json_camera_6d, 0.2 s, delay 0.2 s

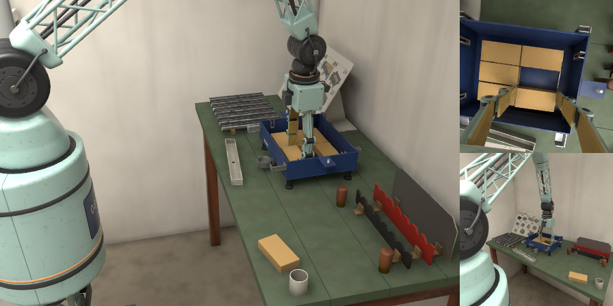R 220 -10 1457, 2 85 53, 23 51 -83, 109. Base. Camera 795, -3 -87 -49
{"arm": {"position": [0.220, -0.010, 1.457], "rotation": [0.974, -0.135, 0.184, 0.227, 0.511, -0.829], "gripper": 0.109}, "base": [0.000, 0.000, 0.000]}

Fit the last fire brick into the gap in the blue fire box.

{"arm": {"position": [0.220, -0.011, 1.456], "rotation": [0.973, -0.136, 0.185, 0.228, 0.511, -0.829], "gripper": 0.124}, "base": [0.000, 0.000, 0.000]}
